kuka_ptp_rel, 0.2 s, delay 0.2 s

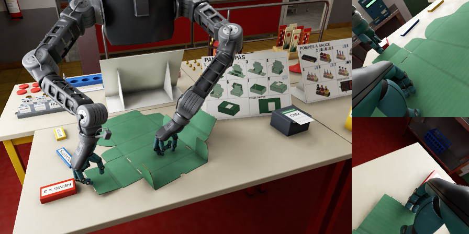R joints 57 39 -72 73 49 -84 106, 608 -310 838, -9 30 -95, 29 -90 -31, 33, tips 15 25 124, 24 72 126, 6 74 126, -10 41 66. L joints 73 17 -106 70 -70 36 130, 531 -33 817, 1 2 -100, -4 100 2, 30, tips 15 -23 124, 24 -69 125, 6 -69 125, -10 -40 66. Torso joints 397. Base. Camera 1353 -245 1474, -82 25 -51, 31 95 -3

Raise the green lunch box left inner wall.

R: PTP_REL {A1 1.14, A2 0.50, A3 -0.38, A4 1.60, A5 1.87, A6 -1.10, A7 0.63}
R: GRIP(20.3)
R: SET_middle({middle_x -0.1, middle_y -1.1, middle_z -0.2})
L: PTP_REL {A1 0.04, A2 0.43, A3 -0.09, A4 0.41, A5 -0.07, A6 -0.05, A7 -0.02}
L: GRIP(15.0)
L: SET_thumb({thumb_x 0.1, thumb_y -3.2, thumb_z -0.9})
L: SET_index({index_x -0.4, index_y 6.6, index_z -1.4})
L: SET_middle({middle_x 0.0, middle_y 2.7, middle_z -0.9})
L: SET_ring({ring_x 0.0, ring_y 0.1, ring_z -2.4})
